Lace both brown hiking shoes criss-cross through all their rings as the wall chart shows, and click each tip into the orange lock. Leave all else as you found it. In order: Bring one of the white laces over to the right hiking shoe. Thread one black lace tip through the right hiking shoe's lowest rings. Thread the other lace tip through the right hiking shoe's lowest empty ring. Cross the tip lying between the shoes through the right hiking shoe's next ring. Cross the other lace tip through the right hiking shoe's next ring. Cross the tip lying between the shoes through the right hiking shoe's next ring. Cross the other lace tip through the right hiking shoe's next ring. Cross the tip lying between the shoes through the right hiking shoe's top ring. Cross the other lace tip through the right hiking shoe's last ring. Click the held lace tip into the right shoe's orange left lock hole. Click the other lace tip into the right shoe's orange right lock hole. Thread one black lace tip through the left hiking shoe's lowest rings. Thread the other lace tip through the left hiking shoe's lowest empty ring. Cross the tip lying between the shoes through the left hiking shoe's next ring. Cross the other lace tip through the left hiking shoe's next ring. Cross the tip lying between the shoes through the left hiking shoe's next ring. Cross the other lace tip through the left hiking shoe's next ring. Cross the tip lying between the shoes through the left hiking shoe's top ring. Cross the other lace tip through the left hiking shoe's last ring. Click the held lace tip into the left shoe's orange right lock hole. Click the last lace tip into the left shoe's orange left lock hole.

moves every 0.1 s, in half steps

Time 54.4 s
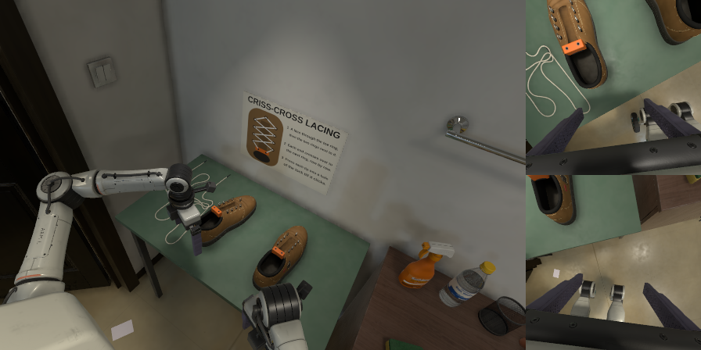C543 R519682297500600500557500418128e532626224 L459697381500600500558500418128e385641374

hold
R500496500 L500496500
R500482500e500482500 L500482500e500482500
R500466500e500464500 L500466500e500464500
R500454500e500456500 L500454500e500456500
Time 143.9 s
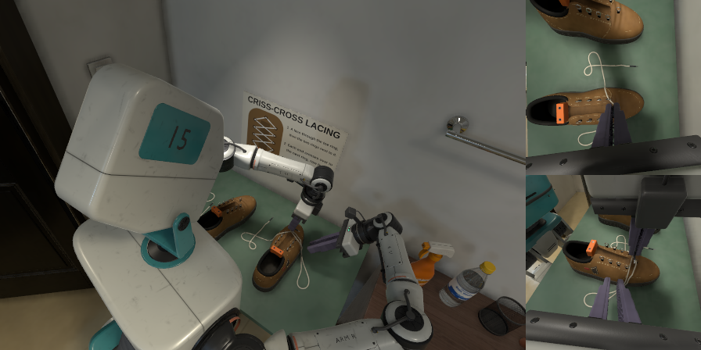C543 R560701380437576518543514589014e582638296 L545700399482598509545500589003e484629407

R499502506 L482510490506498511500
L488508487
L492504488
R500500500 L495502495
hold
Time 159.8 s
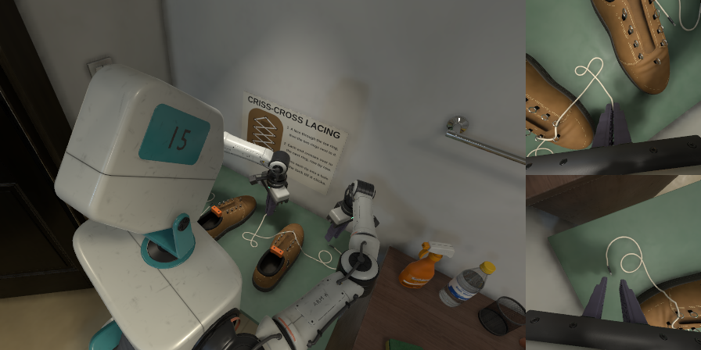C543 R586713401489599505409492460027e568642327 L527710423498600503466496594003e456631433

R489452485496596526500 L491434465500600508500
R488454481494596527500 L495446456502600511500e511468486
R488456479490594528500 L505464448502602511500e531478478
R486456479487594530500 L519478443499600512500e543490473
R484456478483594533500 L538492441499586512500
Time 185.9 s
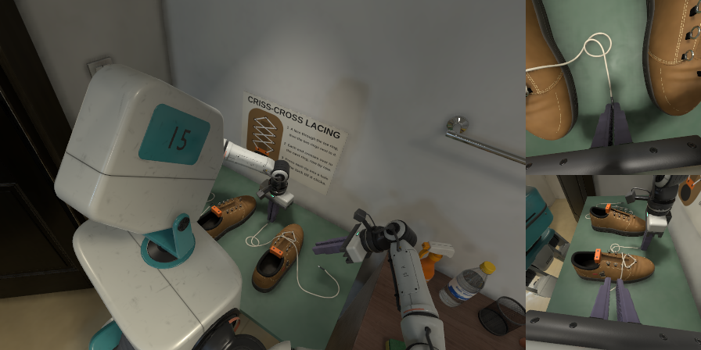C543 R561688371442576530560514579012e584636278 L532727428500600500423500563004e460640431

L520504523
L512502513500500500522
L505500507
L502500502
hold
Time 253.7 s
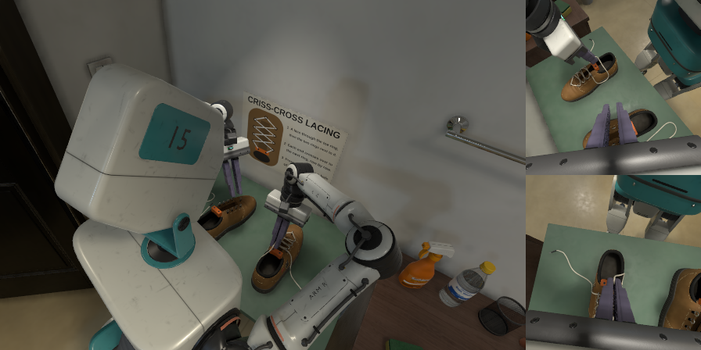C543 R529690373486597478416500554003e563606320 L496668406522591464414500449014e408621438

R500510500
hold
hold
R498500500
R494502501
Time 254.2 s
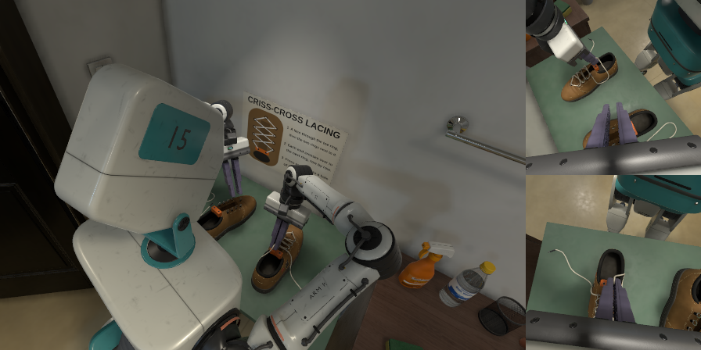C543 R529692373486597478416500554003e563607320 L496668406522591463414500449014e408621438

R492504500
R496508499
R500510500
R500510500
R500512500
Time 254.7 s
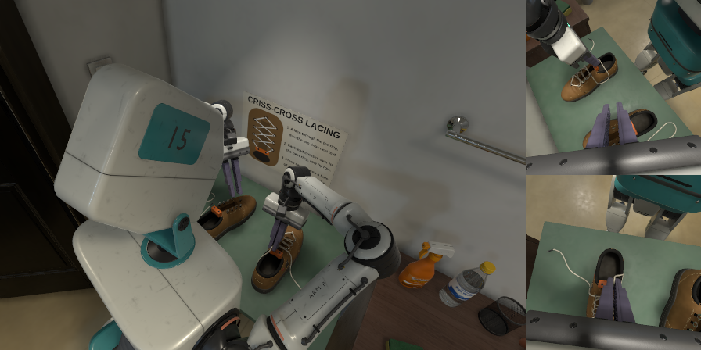C543 R528693374486597479416500554003e563607321 L496668406522591464414500449014e408621438

R500516500
R500520498
R500520498
R500516498
hold
R500514498
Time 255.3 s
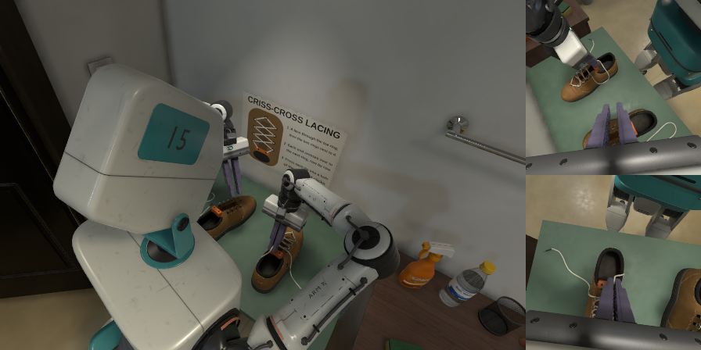C543 R528695374486597479416500554003e563608321 L495668405522591464414500449014e408621438

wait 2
R500508498
R500504498
R500498498
R500494498
R500492500
hold
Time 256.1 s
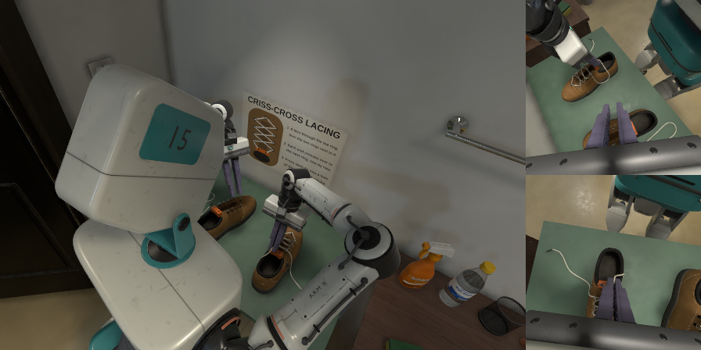C543 R528695373486597478416500554003e563608321 L496668406522591463414500449014e408621438

hold
hold
hold
hold
R498496500
hold
L500500500
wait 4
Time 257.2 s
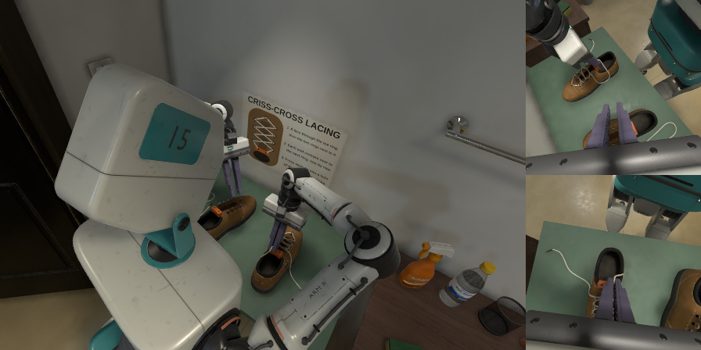C543 R528694373486597478416500554003e563608321 L496668406522591463414500449014e408621438

R500502500
R500504500500500500510
R502504500500500500509
hold
hold
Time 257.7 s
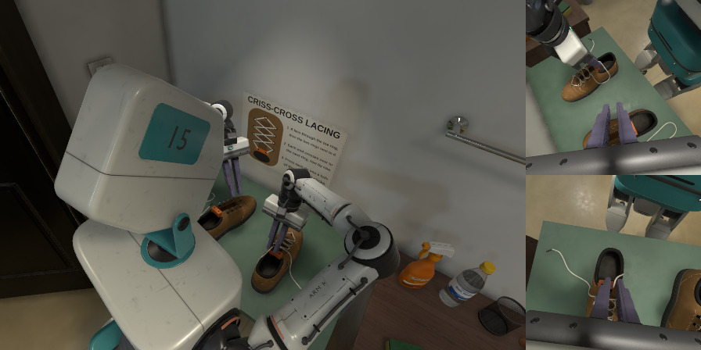C543 R528695373486597478416500554013e563608321 L496668406522591463414500449014e408621438

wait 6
R500502500
hold
hold
hold
R500490502
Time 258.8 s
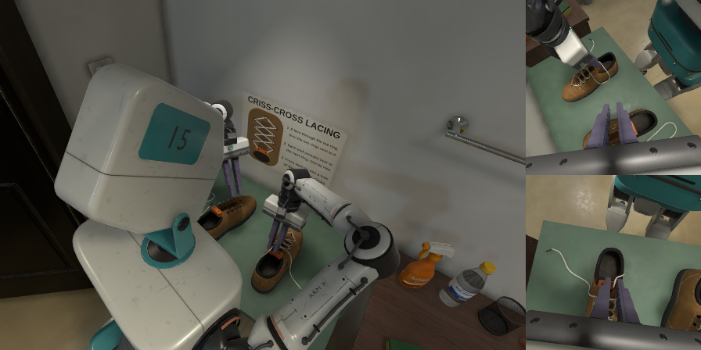C543 R528695373486597478416500554012e563608321 L496668406522591463414500449014e408621438

R502478502500502500514
R508464500500504498500
R518458492501512496500e496470479 L500500500500504500500
R542472468500530490500 L505498497504514493500
R565494438501550486500 L511496494510530484500
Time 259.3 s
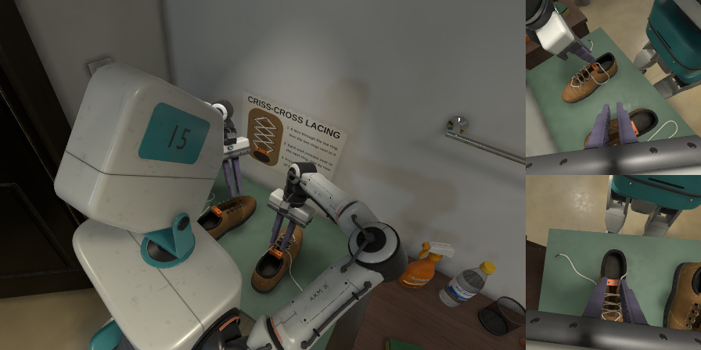C543 R533687371487597480423503564026e563602315 L496668406522590463412503453014e408621439

R580524417502568482500 L521494490519554471500e504500501
R586550408502578480500e538498392 L527492488525572460500e506502501
R581568409504580480500e553542389 L530490486530582455500
R577580412506582483500e563586383 L532490486535586454500
R574586414505584485500e553608379 L534490485537586455500
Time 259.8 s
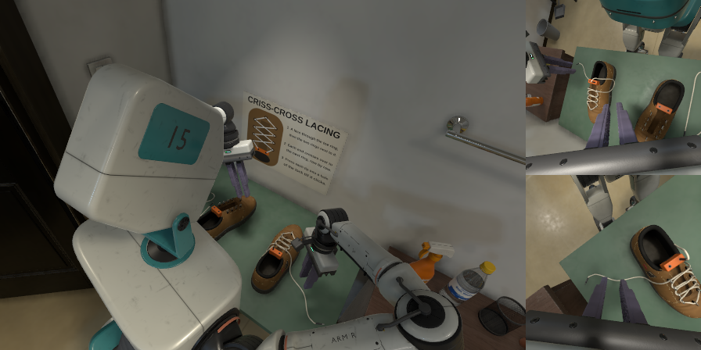C543 R555702347494599492486507599026e577609284 L503666402531589468411539522014e410623439

R572586415507582487500e530606382 L532490484538586455500
R559582427506570489500e511590396 L532490486540586456500
R546574440506556491500e498570418 L532490486542586456500
R530556466503534495500 L532490486546584459500
R513536487501514496500 L530488486548582459500
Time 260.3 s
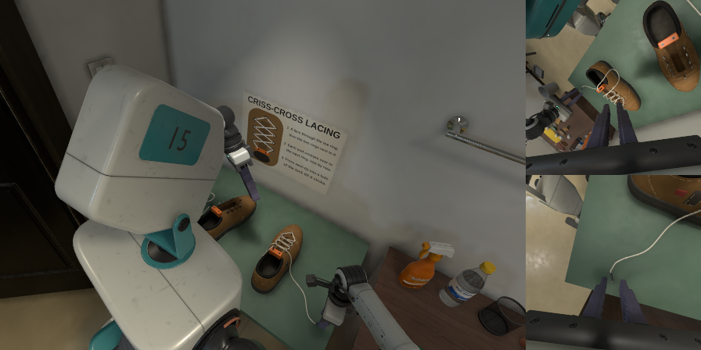C543 R569722329499600500543500590026e580631258 L512663398543586473479539590014e415626440

R505518497 L529490488547580461500
R500506500 L527492488547572465500e514504501
L523492491536554475500
L513494495522534484500
L507498497510516492500
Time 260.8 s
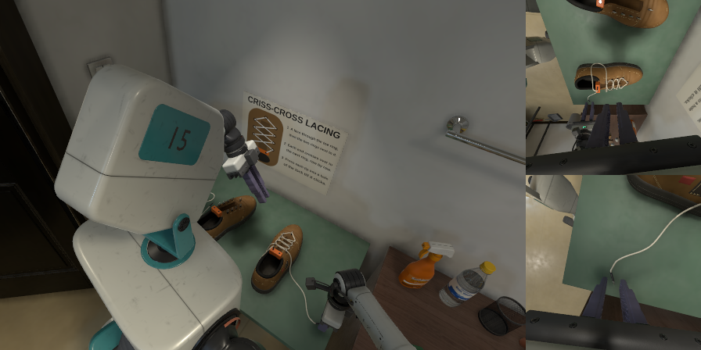C543 R569725329500600500545500589026e580632259 L518661395551583476538504592014e418627441

hold
hold
hold
R502504500500468500500
R504510499500438500500e501518496
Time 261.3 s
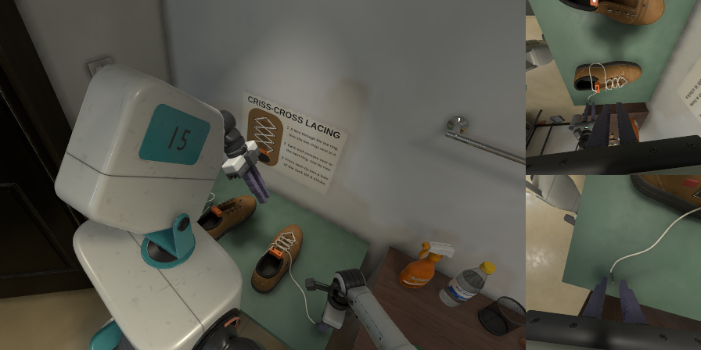C543 R570725329500600500536500593026e580632259 L519661395552582476542500591014e418627441

R504514499500444500500
R502516498500464502474
R502510500500482500500
hold
hold
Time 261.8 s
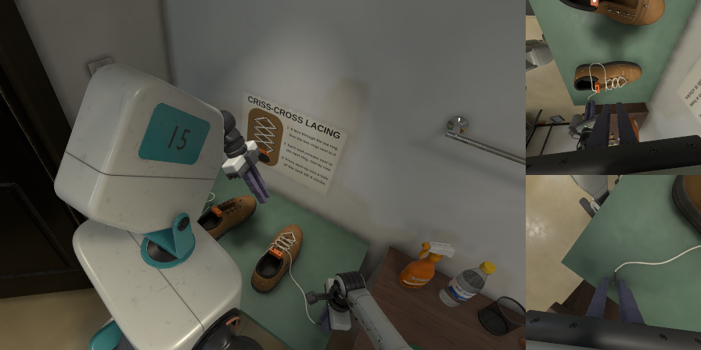C543 R570728329500600500505500600010e580635259 L519661395552582476542500591014e418627441

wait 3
L500500500
hold
hold
R498484500 L516502491498506498512
R498460502502504502500 L537504479495516493500
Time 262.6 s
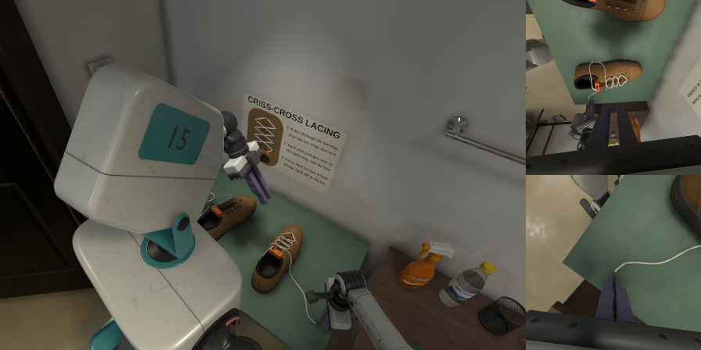C543 R570725329500600500506500600004e580635258 L521661394552581473545501589014e419628441

R495428513505510507500 L566506461490526488500
R491402525508518512500 L587506447486534481500
R486390538511528517500 L587508449488532479500
R481388549512534519500e496468501 L568506460490524481500
R480386553512534521500e497466512 L540502476494514489500
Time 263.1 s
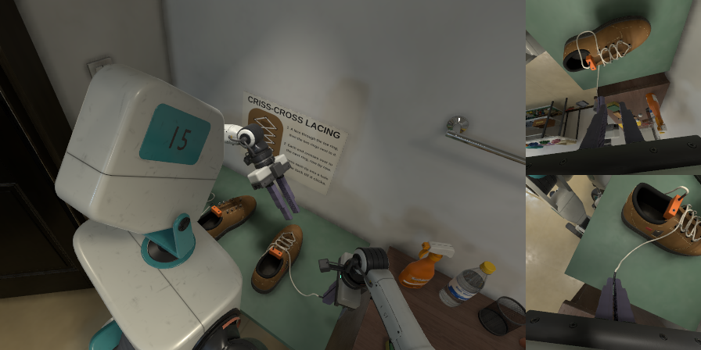C543 R567697338488599511530493595004e578629255 L541663382553569451567501574026e436637440

R477388556511534523500e499468516 L516500491497506495500
R473402566511534525500e502472527 L507500497
R469416577510534527500e504470540 L505504495
R466434591508532528500 L515510487
R464448599507530526500 L524514476
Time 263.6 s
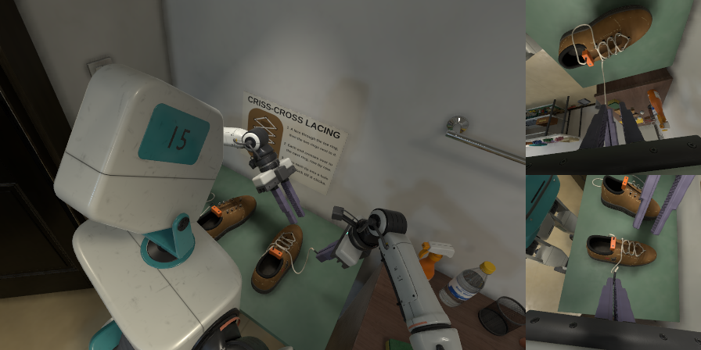C543 R559674359471592526559496580004e579620265 L544664379553568450568500573026e440638440

R469464583506524520500 L531518472
R477476558505518513500 L533520472
R489488530504510509500 L526514477e522496493
R498496510 L516508485500500498474
R500500502 L508504493
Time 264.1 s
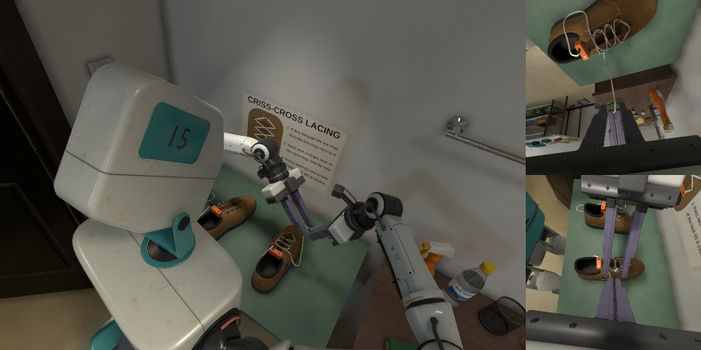C543 R554669370465588532568500573004e580617274 L551668373554568450568500573026e448638437

hold
hold
hold
hold
hold
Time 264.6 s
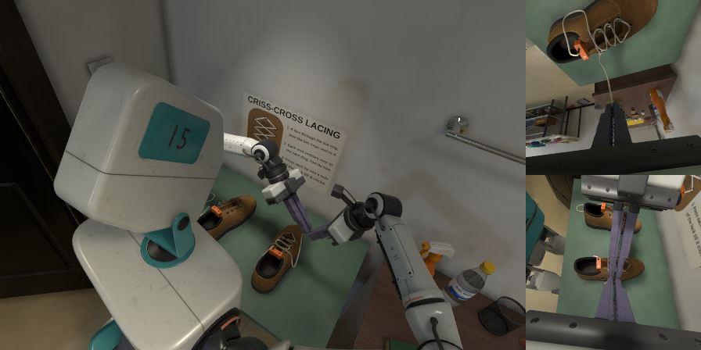C543 R554669370465588532568500573004e580617274 L551668373554568450568500573003e448638437

hold
hold
hold
hold
R500500500500500500510
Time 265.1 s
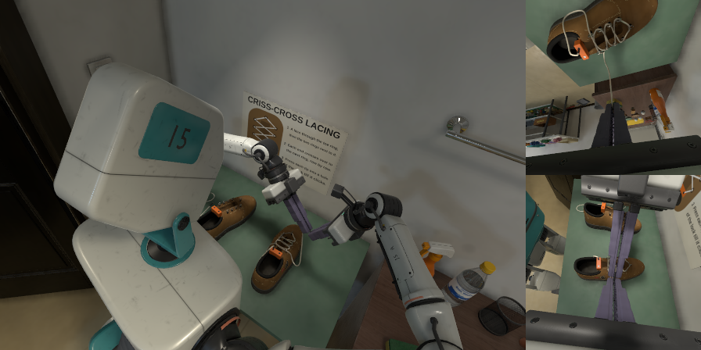C543 R554669370465588532568500573004e580617274 L551668373554568450568500573003e448638437

hold
hold
hold
hold
hold
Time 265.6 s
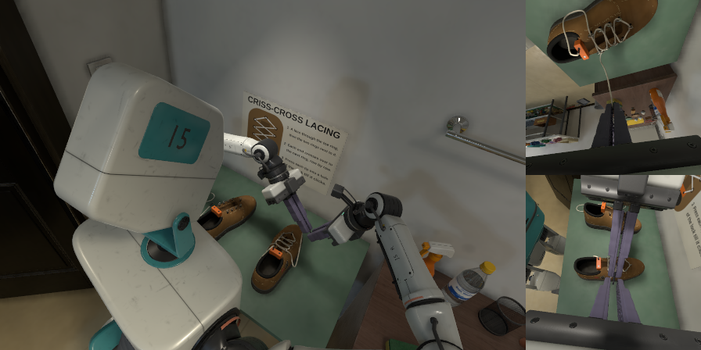C543 R554669370465588532568500573014e580617274 L551668373554568450568500573003e448638437

R500500498
R505500497
R510498492 L500500500500498502500
R520496482500498500500 L498502502499496506500
R533496470498494498500 L492504500495490513500
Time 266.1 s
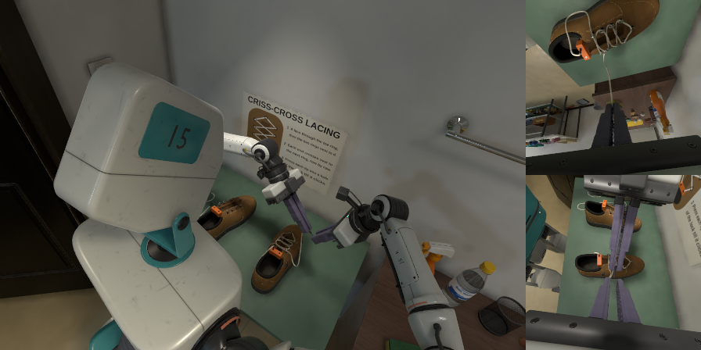C543 R558668367465588531567500574014e580618272 L551668373553569451566503575003e448637437

R550498460497486497500 L484510499489476532500
R564498453497478495500 L476518497485462552500
R566500451497476495500 L470520496484450562500
R559502456497478495500 L468520497487442567500
R539500472497484497500 L468522497491436568500
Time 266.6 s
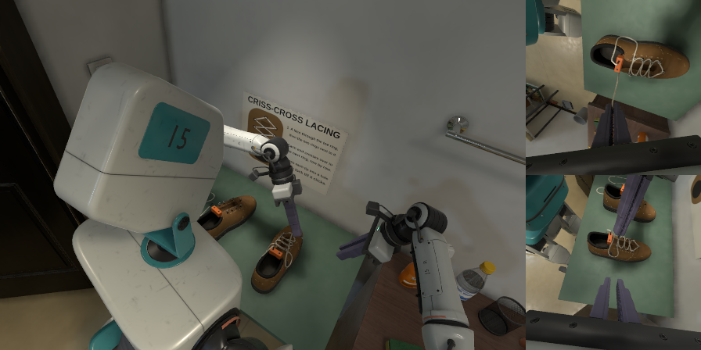C543 R574668355463590523552500586014e580621268 L543673373531586459516537591003e454628433

R521500486498492498500 L468522497494432566500
L470522497498430563500
L472522496505430562500
L472522496510428559500e548460449
R500500500e498494502 L474524496515430554500e544466448
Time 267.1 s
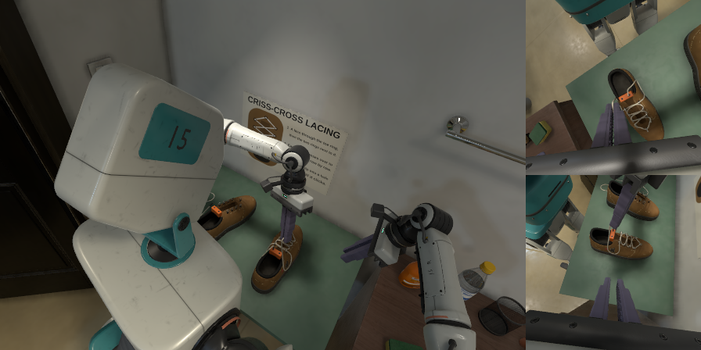C543 R575668354464591521550500587014e580621269 L536679372502596471443525578003e466616422

L480530498515440544500
L486536499514456532500
L492542500508476518500
L496544499503490507500
L500534500
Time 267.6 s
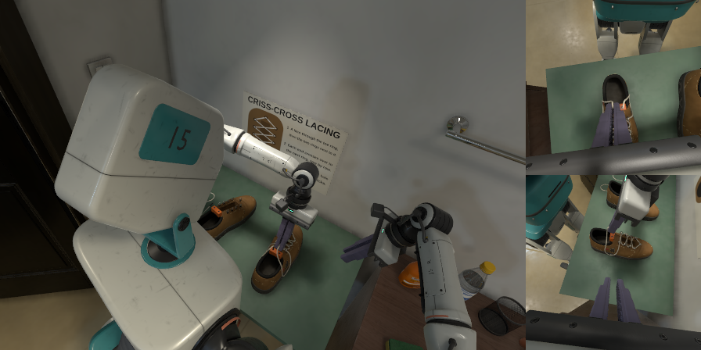C543 R575668354464591521550500587014e580620268 L532689371486597478416500554003e473616415

L500522500
L500510500
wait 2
L500500498
L501502494
L502504492
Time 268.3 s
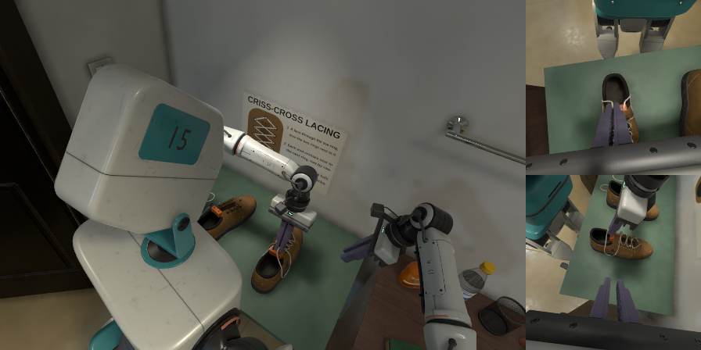C543 R575668354464591521550500587014e580621268 L532692371486597478416500554003e474618416

L501508494
L500510498
L500512500
L500514500
L500516500
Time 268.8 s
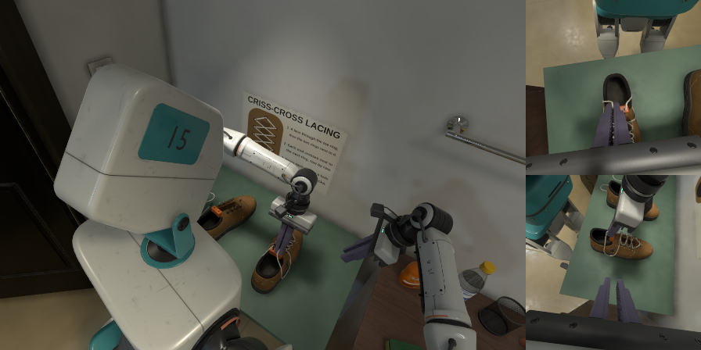C543 R575668354464591521550500587014e580620268 L533694370486597478416500554003e474619415

L500518500
L500520500
L500518500
L500516500
L500514500
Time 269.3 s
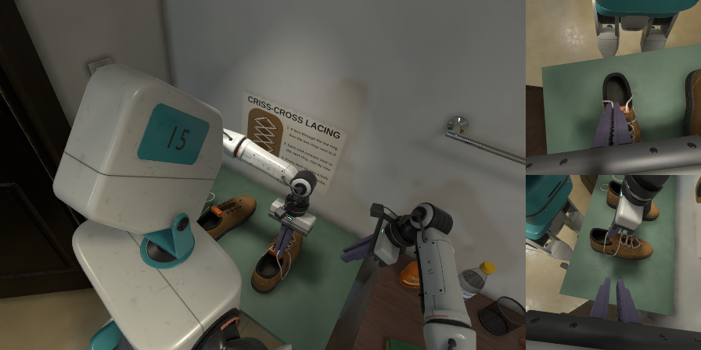C543 R575668354464591521550500587014e580621268 L533696370486597478416500554003e474620415

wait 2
L500508500
L500504500
L500498500
L500494500
L500492500
hold
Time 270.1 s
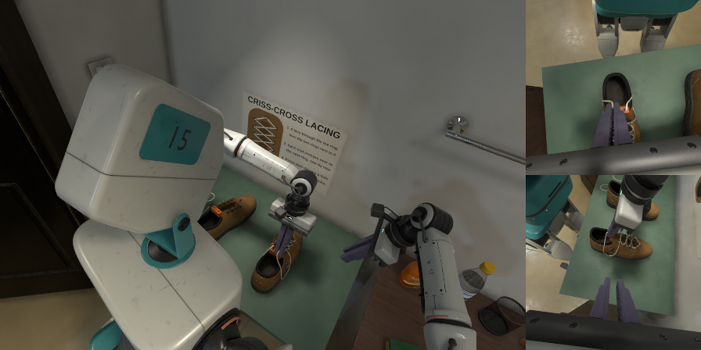C543 R575668354464591521550500587014e580621268 L533695370486597478416500554003e474619415

L500496500
hold
hold
hold
hold
L500496500
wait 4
L500502500
L500504500500500500510
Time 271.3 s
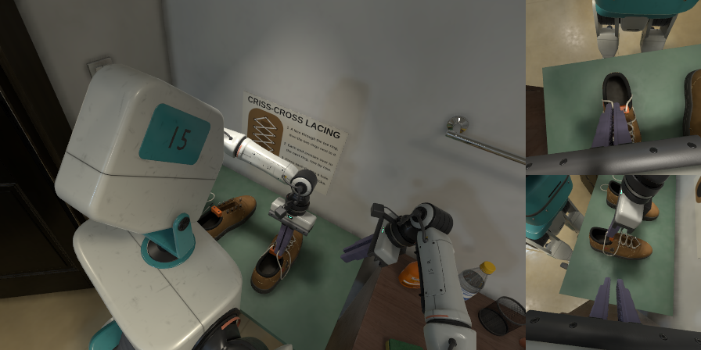C543 R575668354464591521550500587014e580621268 L533695370486597478416500554003e474619415

L500504500500500500508
hold
hold
hold
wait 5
L500502500
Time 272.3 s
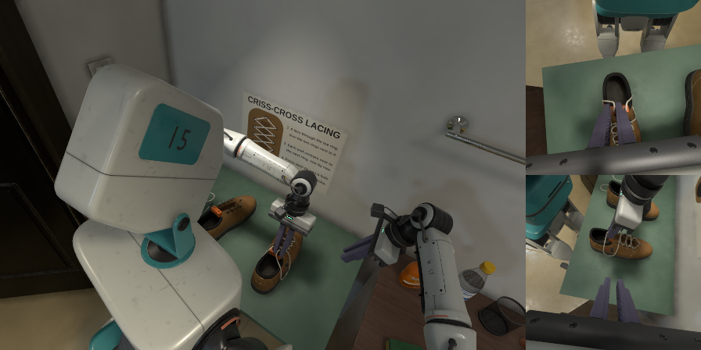C543 R575668354464591521550500587014e580621268 L533695370486597478416500554011e474619416

hold
hold
hold
R489500495 L500490502
R474500490 L502480502
R452500485 L505464505
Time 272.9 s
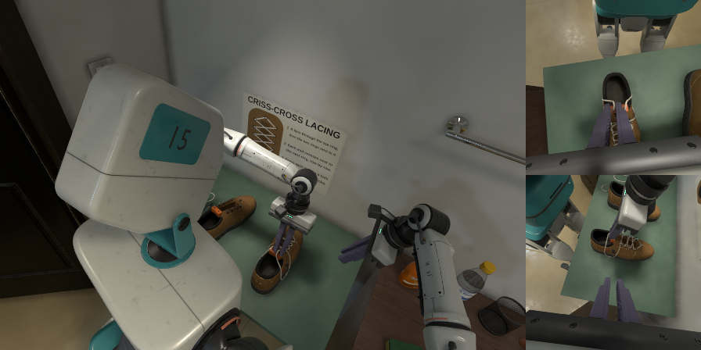C543 R572668353464591521550500587014e580621267 L533693370486597478416500554011e474619415

R439500480 L505458507
R447498482 L503466505
R466498488 L501480504
R483500494
hold
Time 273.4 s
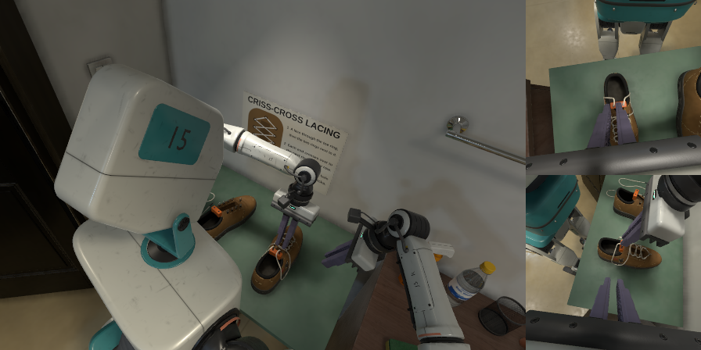C543 R561668349464591521550499587014e579621261 L534686372486597478416500554011e473616415

L500500500
hold
B500500501
B500500509
B501500523
B502500540
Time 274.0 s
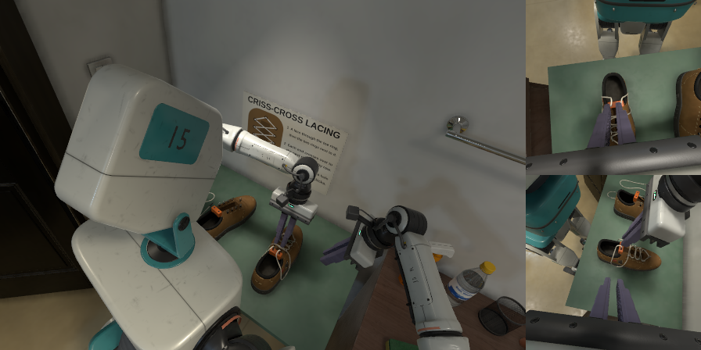C543 R560668353463591520547499588014e580621266 L532686374487597478414500552011e470616415

B503500553
R499500504 B504500562
L498500502 B504500566
B503500566
B503501561
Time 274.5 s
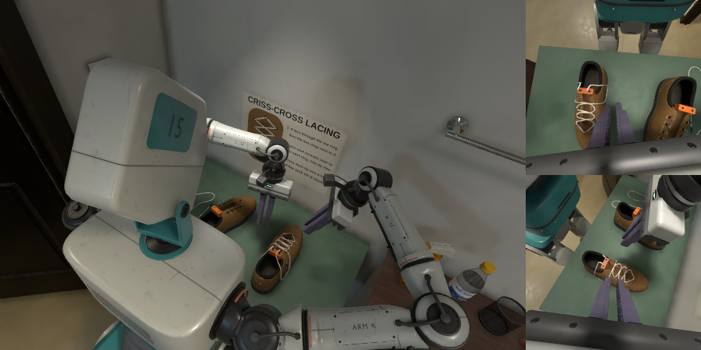C543 R549668378459591511525500597014e589621298 L516686392493597475405500530011e447616418

B503501552
B502500540
R500500498 L502500498 B501500524
R503500497
R503500497 L502500498
